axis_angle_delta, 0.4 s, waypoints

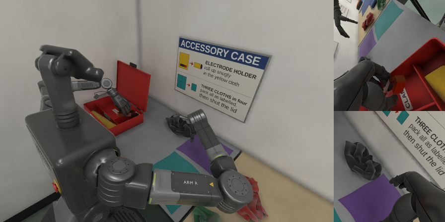R 536 -166 971, 9 3 -100, 93 34 9, 96, tips 15 -12 123, 21 104 125, 4 107 125, -12 107 122, -27 101 104. L 416 337 915, 25 6 -97, -4 100 5, 26, tips 16 -29 124, 21 -70 125, 4 -70 125, -12 -62 121, -27 -67 110. Base. Camera -92 -482 1559, 64 54 -55, 67 -74 5

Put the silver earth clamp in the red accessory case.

right position: 0.0 0.0 0.0; thumb: 0.0 0.0 0.0; index: 0.0 0.2 -0.1; middle: 0.0 0.0 0.0; ring: 0.0 0.0 0.0; little: -0.1 0.3 -0.2
left position: 0.0 0.0 -1.3; rotation: 0.04 -1.00 0.06 0.2; gripper: 1.2; thumb: 0.1 -2.4 -0.8; index: 0.0 1.6 -0.4; middle: 0.0 1.0 -0.4; ring: 0.0 0.0 0.0; little: 0.0 0.0 0.0
base: 0.0 0.0 0.0
